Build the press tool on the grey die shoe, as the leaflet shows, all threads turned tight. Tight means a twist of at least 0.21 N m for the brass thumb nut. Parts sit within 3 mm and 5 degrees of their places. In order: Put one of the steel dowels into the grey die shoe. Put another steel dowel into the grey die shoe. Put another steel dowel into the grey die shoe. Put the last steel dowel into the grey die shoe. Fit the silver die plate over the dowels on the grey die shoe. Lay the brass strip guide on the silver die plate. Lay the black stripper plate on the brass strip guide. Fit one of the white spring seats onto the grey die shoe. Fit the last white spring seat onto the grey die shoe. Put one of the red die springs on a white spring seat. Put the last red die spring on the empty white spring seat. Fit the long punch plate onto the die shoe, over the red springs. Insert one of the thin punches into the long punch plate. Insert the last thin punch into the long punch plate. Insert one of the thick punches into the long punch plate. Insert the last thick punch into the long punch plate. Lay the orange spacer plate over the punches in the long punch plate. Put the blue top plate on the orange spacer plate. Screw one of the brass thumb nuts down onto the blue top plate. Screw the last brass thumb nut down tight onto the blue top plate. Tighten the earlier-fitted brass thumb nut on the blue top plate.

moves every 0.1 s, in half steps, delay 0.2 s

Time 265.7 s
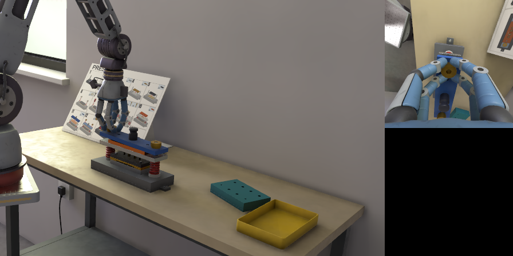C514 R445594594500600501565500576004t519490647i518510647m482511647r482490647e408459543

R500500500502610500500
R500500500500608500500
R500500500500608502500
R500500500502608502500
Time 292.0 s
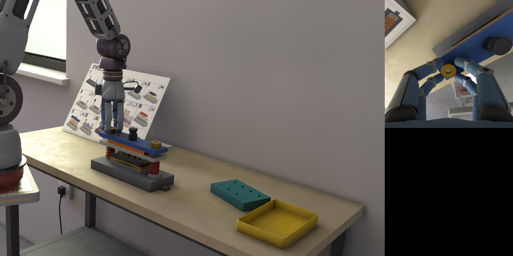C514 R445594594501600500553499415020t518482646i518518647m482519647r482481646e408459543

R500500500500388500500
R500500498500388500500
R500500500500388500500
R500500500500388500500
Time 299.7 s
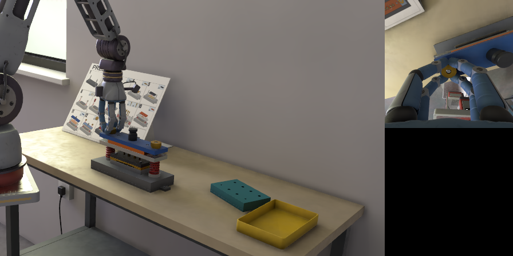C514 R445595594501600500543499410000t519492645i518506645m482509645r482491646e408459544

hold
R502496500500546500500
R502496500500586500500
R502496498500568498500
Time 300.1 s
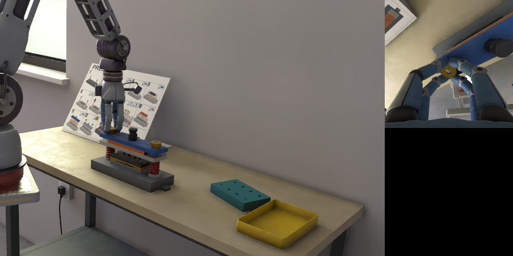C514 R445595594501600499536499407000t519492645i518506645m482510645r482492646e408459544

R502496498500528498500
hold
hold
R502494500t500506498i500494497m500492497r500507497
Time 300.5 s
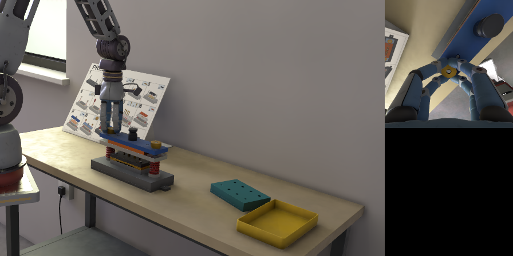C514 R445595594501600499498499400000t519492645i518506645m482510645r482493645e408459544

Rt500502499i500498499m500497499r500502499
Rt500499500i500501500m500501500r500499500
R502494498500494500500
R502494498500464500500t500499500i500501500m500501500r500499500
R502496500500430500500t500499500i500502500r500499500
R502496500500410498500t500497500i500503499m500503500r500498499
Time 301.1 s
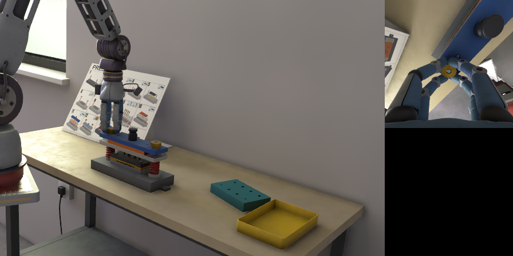C514 R445595594500600499508499400001t519490645i518507645m482511646r482490646e408459544

R502498500500404498500t499493500i500508499m500507500r500494499
R502498500500404498500t499490501i500508499m500511501r500493499
R500500498500404500500t499492501i500508501m500509501r500494500
R500500498500406500500t500498501i500504501m500503501
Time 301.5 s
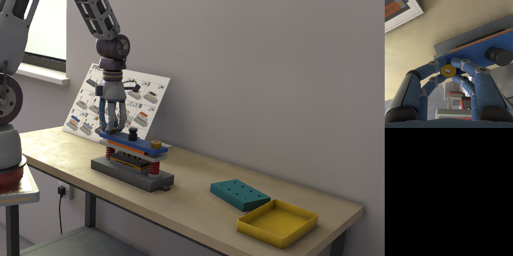C514 R445595594501600500568499427014t519484646i518515645m482517646r482484646e408459543

R500500500500412500500m500499501r500499501
R500500500500444500500m500497500r500501501
Ri500499501
hold
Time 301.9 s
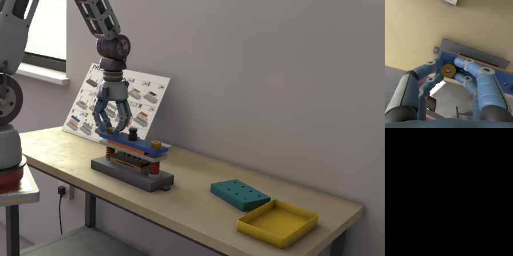C514 R445594594501600501597499476021t519482647i518519646m482519647r482481647e408459543

R498500500500500500500
Rt500502500i500499500m500498500r500502500
R500502502t500505500i500495500m500495500r500506500
R500504502i500494500
Rt500505500m500495500r500506500
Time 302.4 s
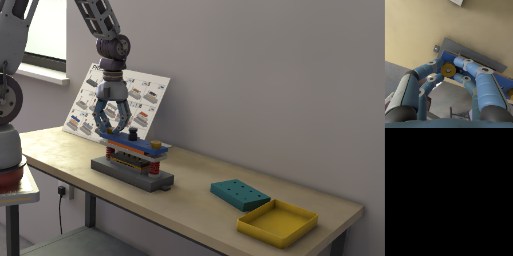C514 R445595594501600501597499477017t519484647i518517647m482517647r482483647e408459543

Rt500505500i500494500m500495500r500501500
Rt500505500i500494500m500495500
Rt499500500i500494500m500499500
Rt500503498i500496498m500496498r500506498
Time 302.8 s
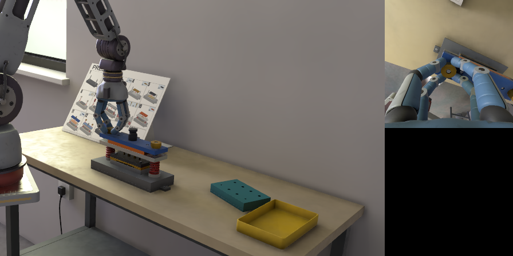C514 R445595594501600501597500477006t519488647i518511647m482512647r482486647e408459543

R500502500500504500500t500507497i500492496m500491496r500512496
R500500500500530500500t500511495i500488493m500486494r500516493
R500498500500556500500i500488494
R500498500500568500500t500507497i500490495m500488495r500512495
R500496500500566500500t499505498i500491496m500487495r500512495
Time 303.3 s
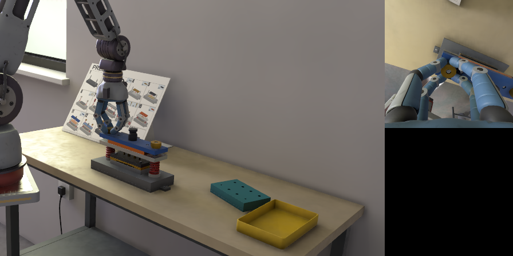C514 R445595594501600501593499464000t519492645i518508646m482511646r482489646e408459543

R500496500500544500500t499506497i500490495r500511495
Rm500488495
Rt500507497
hold
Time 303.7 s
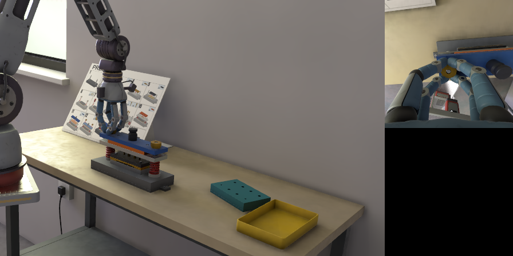C514 R445595594501600500574499432000t519492645i518504645m482509646r482494645e408459544

R502496500500510500500
R502496500500548500500
R502496500502582500500
R500496500502566500500
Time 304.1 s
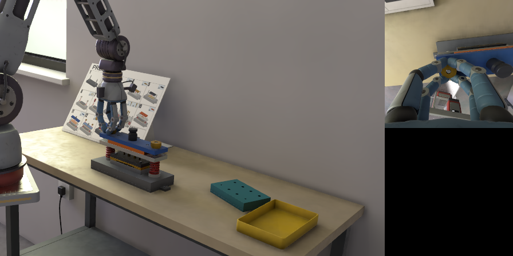C514 R445595594501600500570499428000t519492645i518504644m482509646r482494645e408459544

R500494500500530500500
hold
hold
R502494500500530500500
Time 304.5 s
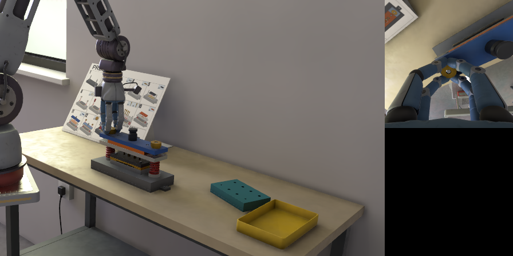C514 R445595594501600500540499409000t519492645i518503644m482509646r482495645e408459544

R502494500500554500500
R502494500502544500500
hold
hold
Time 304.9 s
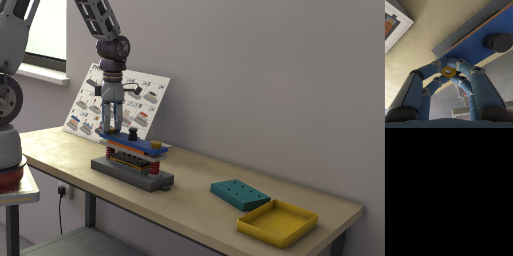C514 R445595594501600499520499402000t519492645i518503644m482509646r482495645e408459544

R502494502500532500500t499508497i500494497r500508496
R502494502500554500500
R502494500500544500500
hold
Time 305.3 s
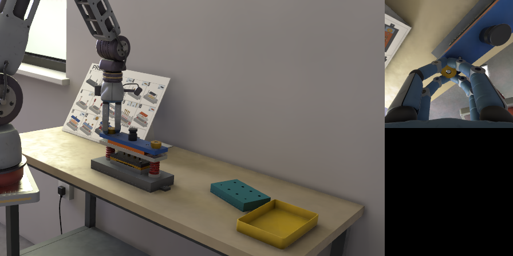C514 R445595594501600499500499400000t519492646i518503644m482509646r482495645e408460544

hold
hold
R502494500500498500500t500504498i500497498m500493497r500504498
R502492500500492500500t500499500i500500499m500499500r500500499
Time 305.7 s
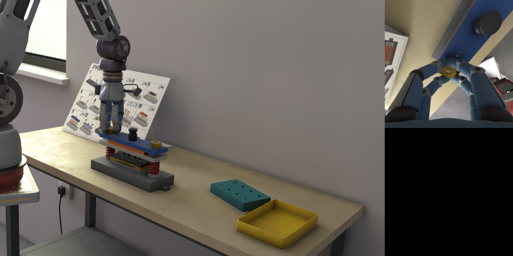C514 R445595594501600499493499400000t519492646i518503644m482509646r482495645e408460544

R502492500500488500500i500501500m500501500r500499500
R502494500502488500500
R502494500502486500500t500499500i500501500m500501500r500499500
R502490500500486500500t500498500m500502500
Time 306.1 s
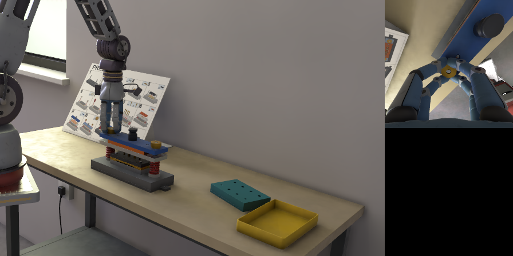C514 R445595594501600499502499400000t519491646i518504645m482510646r482494645e408459544

R502474500500488500500t500494500i500505499m500506500r500495499
R507456497500486500500t499490500i500513500m500510500r500489499
R524446482500470498500i500514500m500510500r500489499
R544456466500450500500t499496500i500510501m500505500r500492500
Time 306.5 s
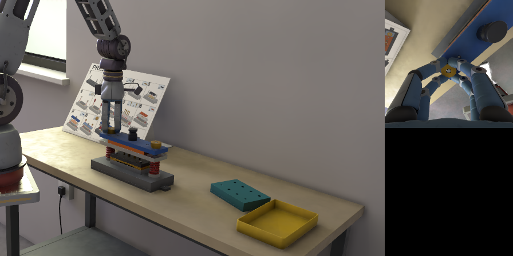C514 R445592594500600500512499401005t519487646i518508645m482514646r482489646e406458541

R559468451500434500500i500504501m500500501r500497501
R570476445500426500500t500501501i500500501m500498500
R575484442498424500500m500498500r500501501
R575490440498422502500
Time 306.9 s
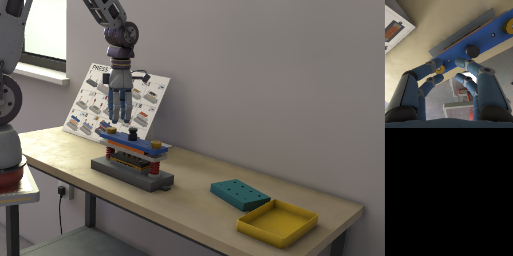C514 R455583586501600500548500412022t518481646i518519646m482520647r482480646e407456534

R575500440498422502500i500499500
R577508442498422500500
R572524445498424500500
R563536451498428500500
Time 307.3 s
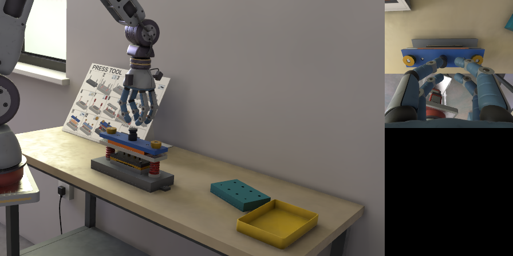C514 R471582573499600500587501451021t518482647i518519647m482519647r482481647e413458531

R541544469498444500500
R519542486498462498500
R505538495500482498500
R500528498
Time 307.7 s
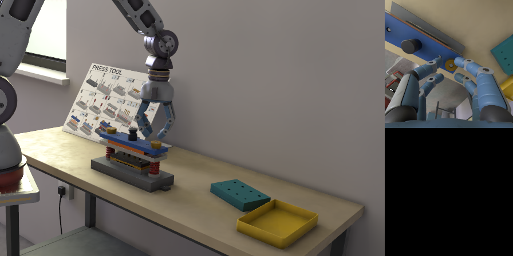C514 R482590565499600499600501495021t518482647i518519647m482519647r482481647e423461533

R500516500500500500500
hold
hold
hold
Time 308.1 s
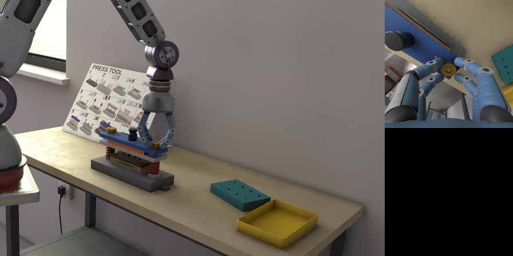C514 R483595565499600499600501500021t518482647i518519647m482519647r482481647e425462534

R500502502t500504500i500496500m500496500r500503500
Rt500506500i500495500m500495500r500505500
R500502500i500495500m500495500
Rt500506500i500495500m500495500r500505500
Rt500506500i500495500m500495500r500505500
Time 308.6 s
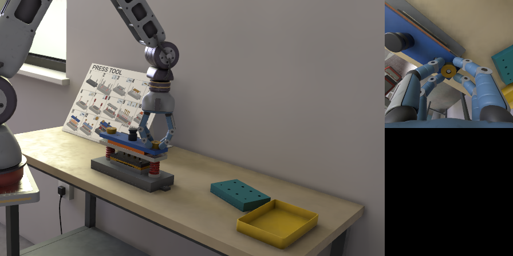C514 R482595565499600499600501500012t518486647i518515647m482515647r482485647e426462534

Rt500506499i500495500m500495500r500505500
Rt500507499i500494500m500500499r500505500
R500500500500506500500t500507499i500494500r500506500
R500500500500534500500i500493499m500501499r500507499
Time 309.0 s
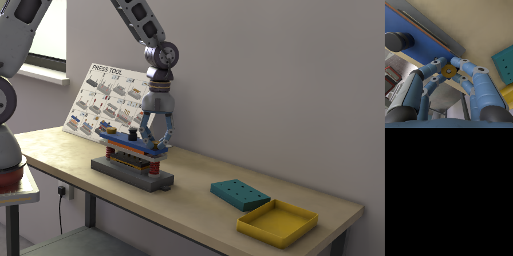C514 R482595565499600499600501500004t519491648i518511648m482513647r482489647e426462534

R500498500500566500500t499504498i500495498m500497499r500504498
R500498498500582500500t499507497i500490496m500490498r500509496
R502498498500580500500t499511495i500486493m500486495r500512494
R502498498500552500500t500513494i500484492m500486494r500514493
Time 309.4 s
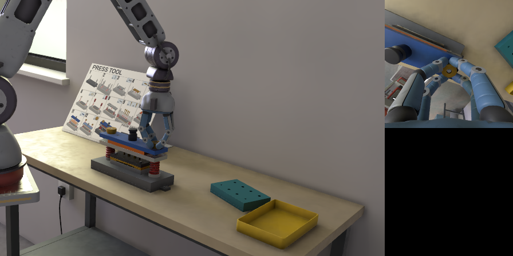C514 R482595565499600499592501462000t519492648i518508648m482512646r482492647e425462534

R500498500500522500500i500485493m500488495
hold
Rr500513494
R500498498500506500500
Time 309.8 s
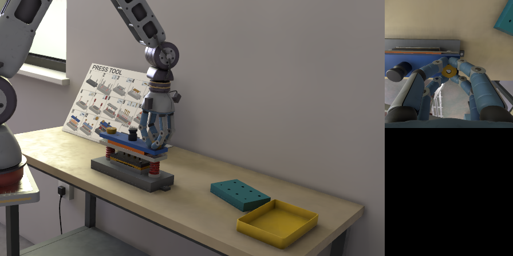C514 R482595565499600500581501442000t519493647i518507647m482510646r482493646e426462534

R500498498500536500500
R500496498500562500500
R500496500500550500500
hold
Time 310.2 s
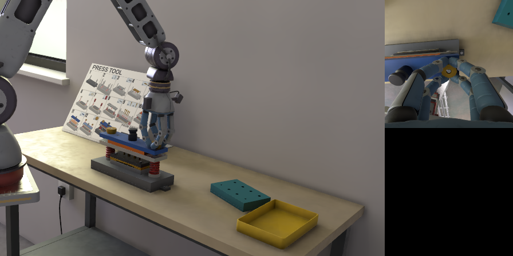C514 R482595565499600500567501425000t520493647i518506647m482510646r482494646e426462534

hold
hold
R500498498500530500500
R500498498500554500500
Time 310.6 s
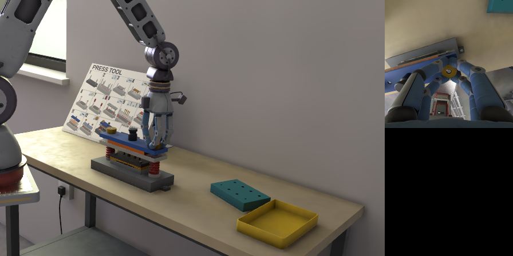C514 R482595565499600500559501419000t520493647i518506647m482510646r482494646e426462534

R500496498500542500500
R500496500500518500500
Rt499512494i500488494r500510495
hold
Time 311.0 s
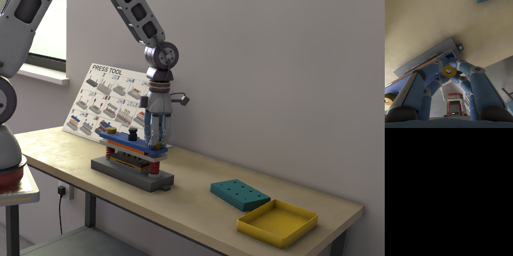C514 R482595565499600500539501408000t519492647i518505647m482510646r482495646e425462534

Rt499509496i500491496m500490496r500507497
R500496498500498500500t500503499i500497499m500497499r500503499
R500494498500490500500t500499500i500501500m500501500r500499500
R500496498500488500500
R500496500500486500500m500501500r500500499
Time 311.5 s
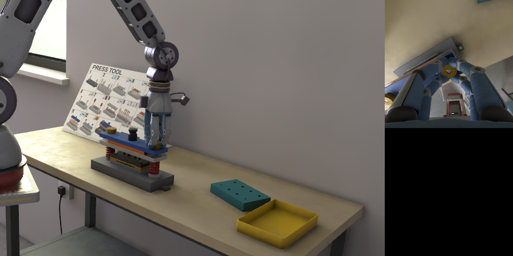C514 R482595565499600500545501411000t520491648i518507647m482511646r482493647e425462534

R500496500500486500500t500499500i500501500m500502500r500500499
R500492500500486500500t500497500i500503499m500504500r500498499
R500476500t499492499i500509499m500508500r500494499
R500452500t499489499i500513499m500512500r500489499
